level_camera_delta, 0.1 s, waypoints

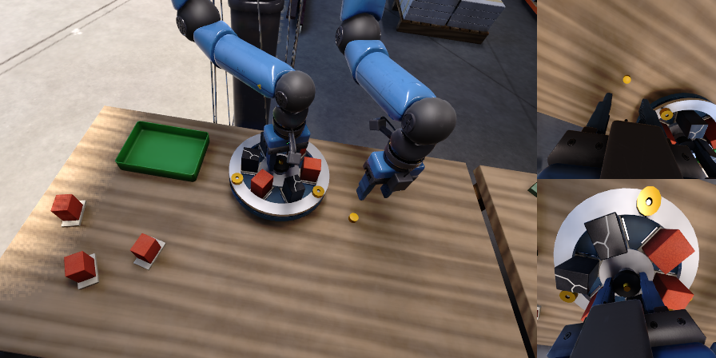R 78 566 423, 0 100 0, 96 0 28, 46. L 284 526 323, 0 100 0, -99 0 -14, 50. Base. Camera 673, 7 83 55, 100 -8 0

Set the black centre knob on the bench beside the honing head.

R500499500500477500489 L500500499500501500500 B500500500
